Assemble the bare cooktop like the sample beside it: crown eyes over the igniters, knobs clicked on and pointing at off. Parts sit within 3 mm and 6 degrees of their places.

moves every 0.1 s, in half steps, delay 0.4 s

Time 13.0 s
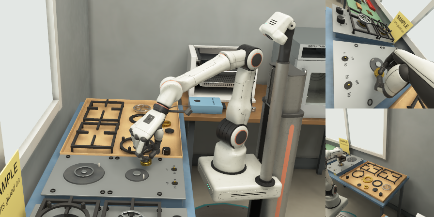C522 R493701598500600501428501430000t524553655i526579658m509564589r486561580l468560572e599615679

hold
R498484502
R494474502
R476478498
R453492493498498502500
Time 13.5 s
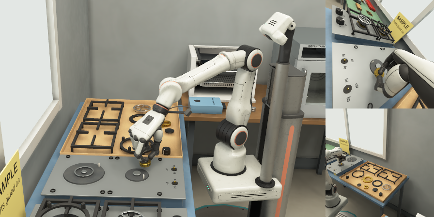C522 R493701597500600500428500430000t524553655i526579658m509564589r486561580l468560572e598615678

R431500491498496502500
R415500490496496502500
R405500488496496502500
R403500487496496504500
R403500487494496506500
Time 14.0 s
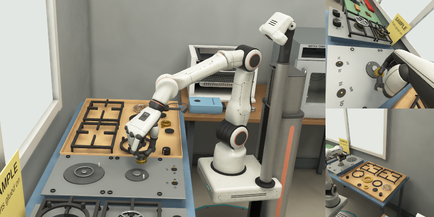C522 R487698596499600500429500430000t524553655i526579658m509564589r486561580l468560572e595615675

R403500489494496506500
R405500488
R407504486496498504500
R417506488494496506500
R431510493
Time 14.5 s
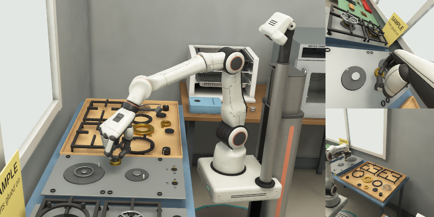C522 R462698592498600497432497427000t524553655i526579658m509564589r486561580l468560572e574616664

R456516495496498504500
R480518497
R494510500
hold
R502498502
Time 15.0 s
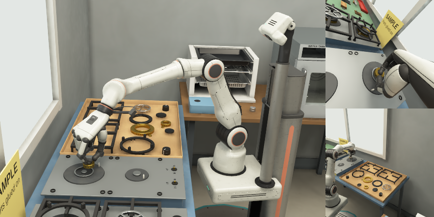C522 R438700588496600495435494425000t524553655i526579658m509564589r486561580l468560572e553623657

hold
hold
R500502504
R500506506500500502500
R502508504
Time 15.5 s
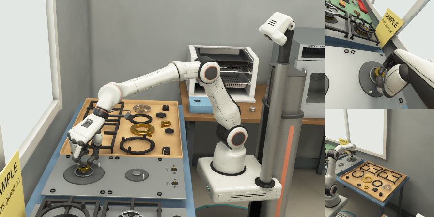C522 R435703588495600494435492424000t524553655i526579658m509564589r486561580l468560572e551624657

R502506502
R502504502
R502506502
R500506502
R500506502
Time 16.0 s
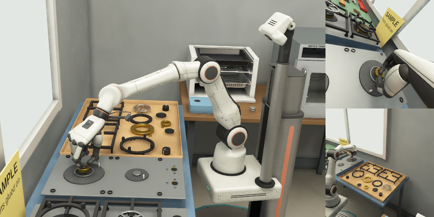C522 R435705588494600494435492424000t524553655i526579658m509564589r486561580l468560572e551624657

R502506502
R502506502
R502506502
hold
R502498502
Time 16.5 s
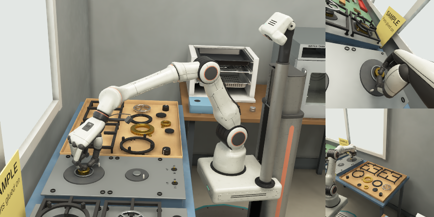C522 R435707588494600494435492424000t524553655i526579658m509564589r486561580l468560572e550624657

hold
hold
hold
hold
hold
